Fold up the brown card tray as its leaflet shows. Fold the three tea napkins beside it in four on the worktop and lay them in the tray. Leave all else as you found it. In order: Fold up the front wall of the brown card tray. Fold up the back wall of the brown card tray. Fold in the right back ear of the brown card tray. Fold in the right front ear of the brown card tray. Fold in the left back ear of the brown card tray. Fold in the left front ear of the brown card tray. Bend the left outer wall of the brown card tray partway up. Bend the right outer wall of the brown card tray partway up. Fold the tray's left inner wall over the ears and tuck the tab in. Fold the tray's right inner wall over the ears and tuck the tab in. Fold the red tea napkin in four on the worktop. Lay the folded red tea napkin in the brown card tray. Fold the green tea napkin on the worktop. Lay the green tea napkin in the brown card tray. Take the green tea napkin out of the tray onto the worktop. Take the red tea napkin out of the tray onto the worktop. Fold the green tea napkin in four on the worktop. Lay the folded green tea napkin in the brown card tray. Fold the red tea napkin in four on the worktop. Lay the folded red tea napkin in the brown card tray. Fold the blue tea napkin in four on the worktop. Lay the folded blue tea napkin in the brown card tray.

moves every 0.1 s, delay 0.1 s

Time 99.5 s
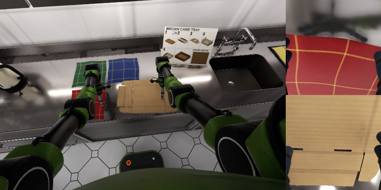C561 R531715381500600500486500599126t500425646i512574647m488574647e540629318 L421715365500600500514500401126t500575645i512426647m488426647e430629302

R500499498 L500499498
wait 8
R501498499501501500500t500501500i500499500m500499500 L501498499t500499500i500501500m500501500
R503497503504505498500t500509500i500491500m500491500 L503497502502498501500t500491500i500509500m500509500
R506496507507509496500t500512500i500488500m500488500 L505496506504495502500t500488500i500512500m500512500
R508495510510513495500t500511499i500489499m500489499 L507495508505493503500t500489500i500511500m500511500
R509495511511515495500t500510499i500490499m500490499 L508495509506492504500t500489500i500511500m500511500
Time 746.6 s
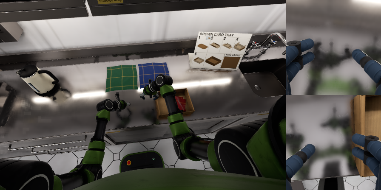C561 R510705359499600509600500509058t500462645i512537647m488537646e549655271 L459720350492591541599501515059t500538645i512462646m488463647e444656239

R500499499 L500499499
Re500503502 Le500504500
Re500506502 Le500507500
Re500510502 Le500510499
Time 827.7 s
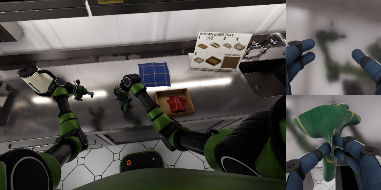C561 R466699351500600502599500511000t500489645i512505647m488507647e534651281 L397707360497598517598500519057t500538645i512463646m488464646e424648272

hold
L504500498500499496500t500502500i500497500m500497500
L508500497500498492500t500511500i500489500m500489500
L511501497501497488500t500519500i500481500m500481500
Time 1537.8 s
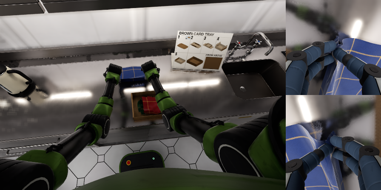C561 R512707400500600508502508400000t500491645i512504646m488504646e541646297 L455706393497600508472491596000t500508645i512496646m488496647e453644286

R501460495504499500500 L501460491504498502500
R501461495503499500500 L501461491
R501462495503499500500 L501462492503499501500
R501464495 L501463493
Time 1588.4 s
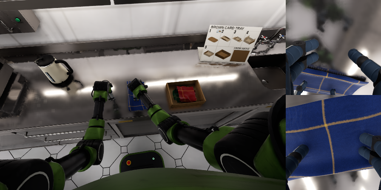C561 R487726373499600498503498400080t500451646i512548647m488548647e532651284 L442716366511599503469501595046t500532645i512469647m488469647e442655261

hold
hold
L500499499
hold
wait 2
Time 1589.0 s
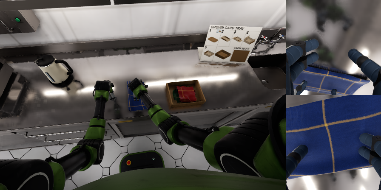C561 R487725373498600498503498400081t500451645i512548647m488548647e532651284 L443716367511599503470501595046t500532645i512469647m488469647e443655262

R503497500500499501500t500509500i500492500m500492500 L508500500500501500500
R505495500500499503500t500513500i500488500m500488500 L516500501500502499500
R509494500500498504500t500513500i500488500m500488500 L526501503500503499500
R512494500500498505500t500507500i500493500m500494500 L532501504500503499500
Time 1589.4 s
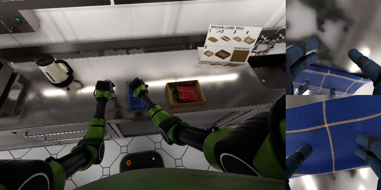C561 R490723374497600498503498400063t500460645i512540647m488539647e535649284 L448714368512599503472501596046t500532645i512469647m488469647e445653263

R515495501500498506500t500504500m500497500 L538503505499504499500
R516496501500497506500t500503500i500497500m500497500 L542504505499504499500
R516498501499497506500m500498500 L545505506499505499500
R514498501499497506500t500506499i500495499m500495499 L545506506499505498500
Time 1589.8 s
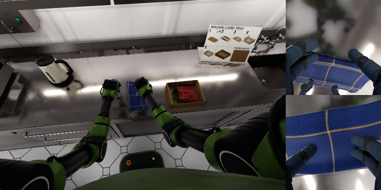C561 R491720376491600498507498400052t500466645i512535647m488534647e537649285 L456715371513599501474502596046t500532645i512469647m488469647e446651267

R510499501t500501500i500499500m500499500 L541507505499505498500
R506500500t500505499i500496499m500496499 L535507505500504498500
R504501499500499501500t500499500i500499500m500499500 L527507503500504499500
L520507502500503499500
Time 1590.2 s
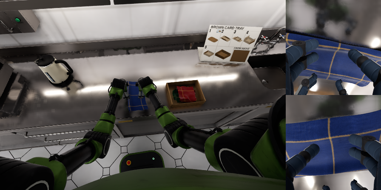C561 R494723374486599497509498400044t500470645i512531646m488531646e538653280 L469720371514599500480503598046t500532645i512469647m488469647e448653269

R502501498t500498501 L515507501
R502502499 L511507500
L508507500500501500500
R501503499 L506507500
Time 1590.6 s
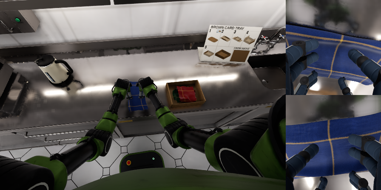C561 R495724374486599497509498400046t500468645i512531646m488531646e539653280 L474722371515599499482504598046t500532645i512469647m488469647e450652271

R500502499 L505506500500501500500
R500502499500499501500 L503506499500501500500
R500501499
hold
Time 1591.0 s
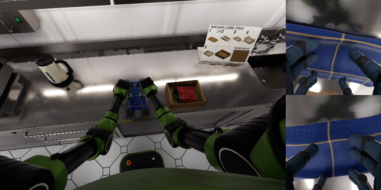C561 R495725374486599496510498400046t500468645i512531646m488531646e539653280 L475725372515599499483504598046t500532645i512469647m488469647e451651272

R500500499500500500500
hold
hold
hold
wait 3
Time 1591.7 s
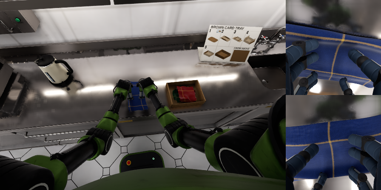C561 R495725374486599496510498401046t500468645i512531646m488531646e539653280 L475725371515599499483504599046t500532645i512469647m488469647e451651272

R499500499 L499499500
hold
hold
R500499499 L500499499
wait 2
R500500498 L500501498
R500501499 L500502499
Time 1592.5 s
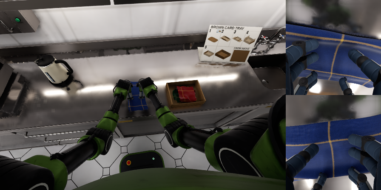C561 R495725374486599496510498401046t500468645i512531646m488531646e539653281 L475725372515599499483504599046t500532645i512469647m488469647e451651272

R500503499 L500503499
R500504499499500499500 L501504499
R501504499 L501504499
R500503499 L501504499
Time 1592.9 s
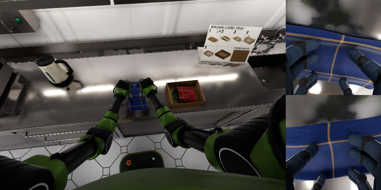C561 R494723377486599496511497401046t500468645i512531646m488531646e539650284 L475723374515599499482504598046t500532645i512469647m488469647e452648275

L500502499
hold
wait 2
R500501499 L500501499
R500503499 L500503499
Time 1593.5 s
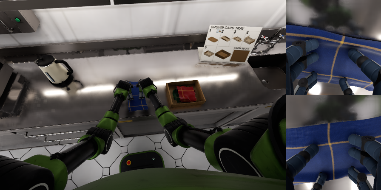C561 R495727374487599495510497401046t500468645i512531646m488531646e538653281 L476727372515599499483504599046t500532645i512469647m488469647e451651273

R500504498 L501504499
R500505498 L501505499
R499505498 L501505498
R499506498 L501505498
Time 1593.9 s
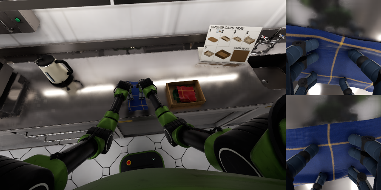C561 R495728374487599496510497401046t500468645i512531646m488531646e538653282 L476728372515599499483503599045t500532645i512469646m488469647e451650273

hold
R500505499
Rt500499501 L500504499
Rt500498501i500500501 Lt500500501
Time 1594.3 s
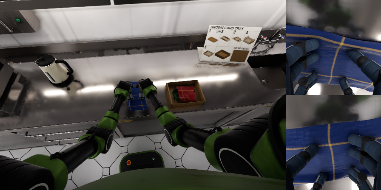C561 R494725378486599497511498401045t500469645i512531646m488531646e538650286 L475725375514599500482503598045t500532645i512469646m488469647e452647277

R501504498 L500504498
Rt500497501 Lt500501501i500500501
Rt500497501 Li500500501
Rt500497501
Rt500503500i500496500m500497500 Lt500496500i500504500m500504500
Rt500504500i500495500m500496500 L500504498t500495500i500505500m500505500
Rt500504500i500495500m500496500 Lm500505500
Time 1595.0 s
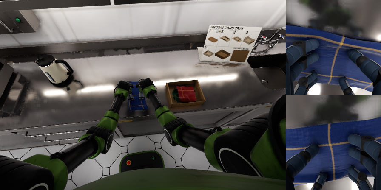C561 R494725378486599496511498401044t500469645i512530647m488531646e538650286 L475725375514599500482503598044t500531646i512470646m488470647e452647277

Rt500504500i500495500m500496500 Lt500495500i500505500m500505500
R501503497t500504500i500495500m500496500 L500503497t500495500i500505500m500505500
Rt500504500i500495500m500496500 Lt500495500m500505500
Rt500504500i500495500m500496500 Lt500495500i500504500m500505500
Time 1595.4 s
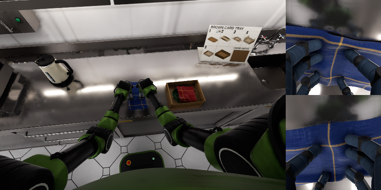C561 R494725378486599496511497401035t500474645i512525646m488526646e538650286 L475725375515599500482503598033t500526645i512475646m488476646e452647276

R500504498t500504500i500495500m500496500 Lt500496500i500504500m500505500
Ri500496500m500496500 L500504498t500496500i500504500m500505500
Rt500503501i500496501m500496501 Lt500496500i500504500m500505500
Rt500503501i500496501m500496501 Lt500496501m500505500
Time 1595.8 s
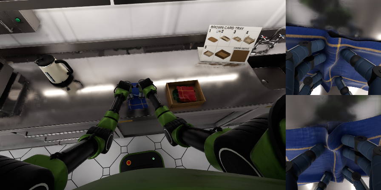C561 R494725377486599496511497401025t500478645i512520646m488521646e538650286 L475725375515599499482503598023t500520645i512479646m488482647e452647276

Rt500503500i500496500m500495500 L499503498t500496501i500503501m500505500
R501504498t500504500i500495500m500494500 Lt500496500i500503501m500505500
Rt500504500i500495500m500494500 L499504498t500495500i500504501m500505500
Rt500504501m500494500 Lt500495500i500504500m500505500
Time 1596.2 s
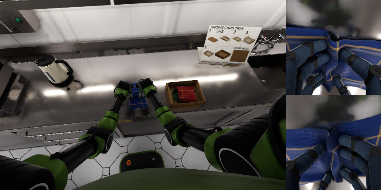C561 R494725378486599496511497401017t500482645i512515646m488516647e538650286 L475725375515599500482503598014t500516646i512482646m488487647e452647276

Rt500504501i500496501m500494500 Lt500495500i500504500m500506500
Rt500504500i500496500m500494499 Lt500495500i500504501m500506500
Rt500505500i500495500m500494499 Lt500499499i500504500m500507499
Rt500505500i500495500m500494500 L500504497t500500499i500505500m500508499
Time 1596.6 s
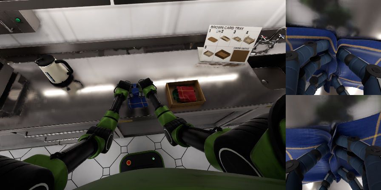C561 R494725378486599496511497401007t500487646i512510646m488510647e538650286 L475725375515599499482503598007t500512646i512486647m488491648e452647277

Rt500505500 L499504498i500505500m500508499
Rt500499500i500495500m500493499 L499503498i500505500m500503499
R501505498i500494500m500497499 Lt500499500i500505500
L499504499i500506500
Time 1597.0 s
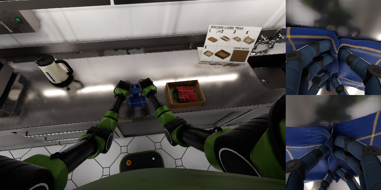C561 R494725378486599496511497401002t500488646i512507647m488507648e538650286 L475725375515599499482503598005t500514646i512489647m488494648e452647277

R501504499t500503499i500499499m500496498 Li500506500m500501499
R501504499t500507497i500497498m500493497 Lt500498499i500501499m500503499
Rt500511496i500494497m500491496 Lt500493497i500503498m500506497
Rt500513495i500492496m500489495 Lt500489496i500506497m500509496
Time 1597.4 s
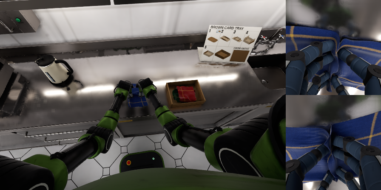C561 R494725378486599496511497401001t500487645i512505646m488506647e538650286 L475725375515599499482503598004t500515646i512493646m488494647e452647277

Lt500488495i500508497m500511495
hold
hold
R501504498
L499504498
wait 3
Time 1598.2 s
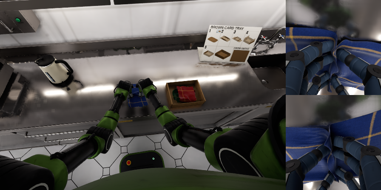C561 R494725378486599496511497401000t500488645i512505646m488506647e538650286 L475725375515599499482503598001t500512645i512493646m488495647e452647276

L499504498499500500500
R501505498
R501504498498500499500 L499504498498500500500
hold
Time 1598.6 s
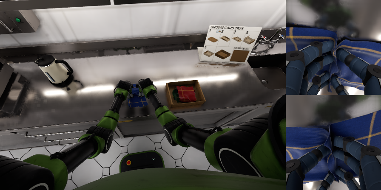C561 R494725378486599496511497401000t500488645i512505646m488506647e538650286 L475725375515599499483504598001t500512645i512493646m488495647e452647277

hold
R501505498498500500500
L499504498498500500500
R502504498498500500500
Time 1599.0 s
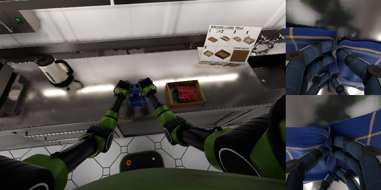C561 R494725378487599494511496401000t500488645i512505646m488506647e538649287 L475725375515599498483504598001t500512645i512493646m488495647e452647277

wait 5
R501505498
hold
hold
hold
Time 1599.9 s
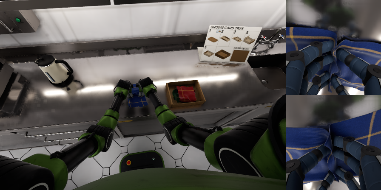C561 R494725378486599494511495401000t500489645i512505646m488506647e538649287 L475725375515599497483506598001t500512645i512493646m488495647e452647278

R502502498 L499501497
R502499497 L499498497
R502496498 L499495498
R502493498 L500493498m500510496
R502490498 L500490498
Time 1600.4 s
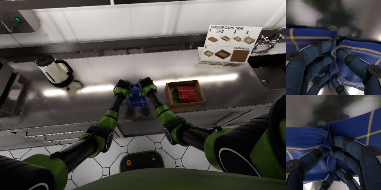C561 R494724377486599493511494401000t500489645i512505646m488506647e538649286 L475724374515599497483506598000t500512644i512493646m488495647e452647277

R502488498501500500500 L500488498501500501500
R501487498 L499486498
R501486498 L499486498
R501485499 L499484499501500500500
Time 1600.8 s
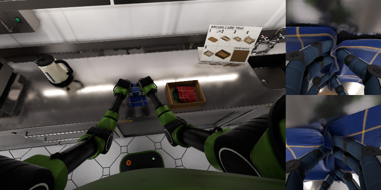C561 R495724374486599494510495401000t500489645i512505646m488506647e538653282 L476724371515599497484505599000t500511644i512493646m488496647e451651273

R501483499501500499500 L499483499
R501480499 L499480499
R501476499 L499477498
R501473498501500500500 L499472498
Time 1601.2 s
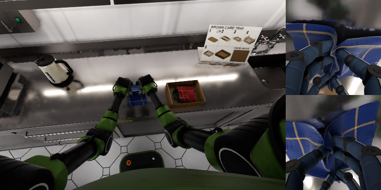C561 R495719374487599494510496401000t500489645i512505646m488506647e539653281 L476719371515599498484505599000t500511644i512493646m488496647e451651272

R501470498 L499470498501500500500
R501468497 L499468497
R501467497 L499468497
R501469497 L499469496501500501500
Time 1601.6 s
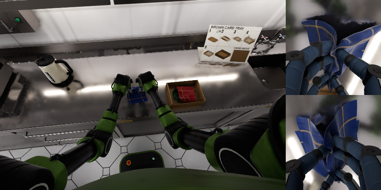C561 R495710374486599495510497401000t500489645i512505646m488506647e539654279 L476710371515599499484504599000t500511644i512493646m488496647e451652270

R501471496501500500500 L499471496
R502476493 L500476493
R502480489 L500480490
R503484483 L501484483
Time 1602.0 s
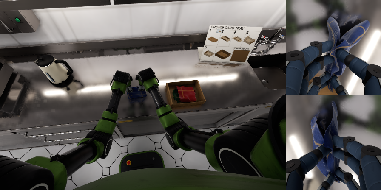C561 R495701373486599496510498401000t500489645i512505646m488506647e540654278 L476701370514599500484503599000t500511644i512493646m488496647e451652269

R504486477 L502486477
R505490472 L502490472
R505493470 L503493470
R505496471499500500500 L503496470499500500500
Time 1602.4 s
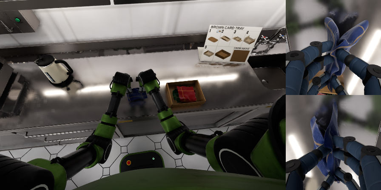C561 R496698366486599496510498401000t500489645i512505646m488506647e541655274 L477697364514599500484503599000t500511644i512493646m488496647e450654264

R505498472 L503498472
R504499473498500499500 L502499473
R504500474 L502500474499500500500
R504500475 L502500475498500500500
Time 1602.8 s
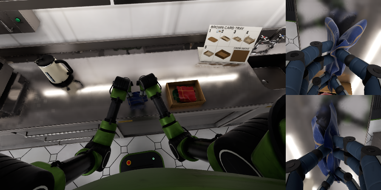C561 R497694361486599495511497401000t500489645i512505646m488506647e544654270 L478694358514599499483503598000t500511644i512493646m488496647e450653260

R504500476499500500500 L502500475
R504501477 L502500477
R504501478499500500500 L502501477499500500500
R504501478 L502501478
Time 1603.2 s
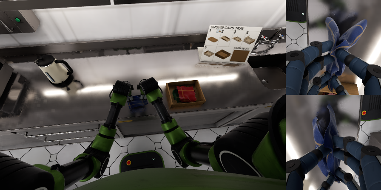C561 R498694353486599494511496401000t500489645i512505646m488506647e547655265 L479694351515599498483505598000t500511644i512493646m488496647e449654254

R504500479499500499500 L501501479499500500500
R504501480 L501501480
R503501481 L501501481499500500500
R503501486499500500500 L500501486
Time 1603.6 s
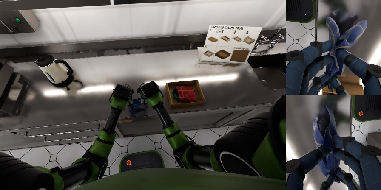C561 R499694348487599494511495401000t500489645i512505646m488506647e549656260 L480694345515599497483506598000t500511644i512493646m488496647e447655249

hold
L499500496
hold
hold
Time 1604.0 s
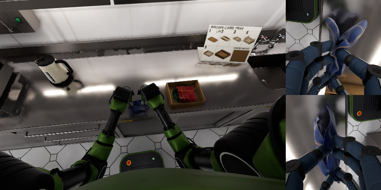C561 R499695345486599493511494401000t500489645i512505646m488506647e551656258 L480694342515599496483506598000t500511644i512493646m488496647e447655247

hold
hold
hold
hold
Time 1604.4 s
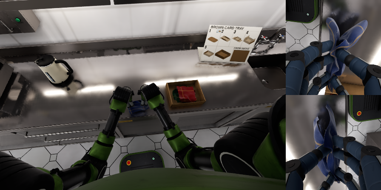C561 R499695345486599493511494401000t500489645i512505646m488506647e551656258 L480694342515599496483506598000t500511644i512493646m488496647e447655247

R500500505501500500500 L498500505501499500500
R499499512502500500500 L497500512502499501500
R498499518503500500500 L496499519503500501500
R498499523504500500500 L496499523504500501500
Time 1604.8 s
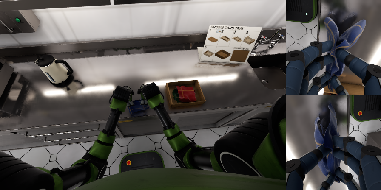C561 R499695347486599494511495401000t500489645i512505646m488506647e550656259 L480694344515599497483505598000t500511644i512493646m488496647e447655248

R497499526505501500500 L496498526505500501500
R497498529506501501500 L495499528506500501500
R496498532507500501500 L495498531507500501500
R496498534507500501500 L494498534507500501500
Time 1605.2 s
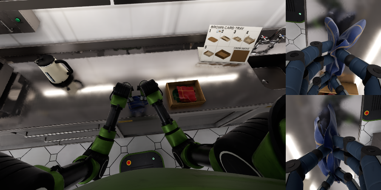C561 R497694355486599499511500401000t500489645i512505646m488506647e548655263 L478694352514599502483500599000t500511644i512493646m488496647e448655252

R495498537508500501500 L494498537508499501500
R495498539508500501500 L494498540508499501500
R495498541508500501500 L493498541508499501500
R495498542508500501500 L493498542508500501500
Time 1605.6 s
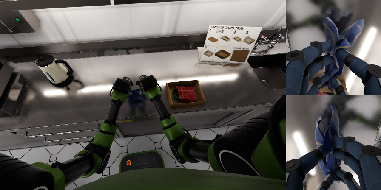C561 R496694367485599506511508401000t500489645i512505646m488506647e545655269 L477694364513599510483492598000t500511644i512493646m488496647e449653258

R495497541508500501500 L494498540508500501500
R495497539508500501500 L494498539508500501500
R495497536508500501500 L494497536508500501500
R496498534508500501500 L495498533507500501500
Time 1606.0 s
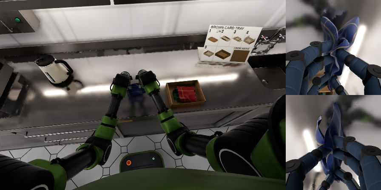C561 R495697375484598513510514402000t500489645i512505646m488506647e542656273 L476697373512598516484486598000t500511644i512493646m488496647e450654263

R496498530507501501500 L495498530507500501500
R497498527506501500500 L496498527506500501500
R497498525505500500500 L496498524505499501500
R497498521505500500500 L496498521505499500500
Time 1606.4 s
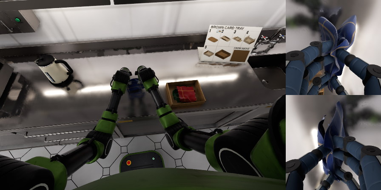C561 R493696386483596520509522403000t500489645i512505646m488506647e540654278 L474696384511596524484478596000t500511644i512493646m488496647e451652269

R498499515 L497499515
L498499508502500500500
hold
hold
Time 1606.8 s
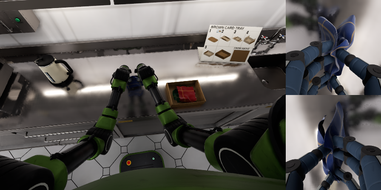C561 R492696391483596524510525404000t500489645i512505646m488506647e538653281 L474696389511596527484475595000t500511644i512493646m488496647e451651272

hold
hold
hold
hold
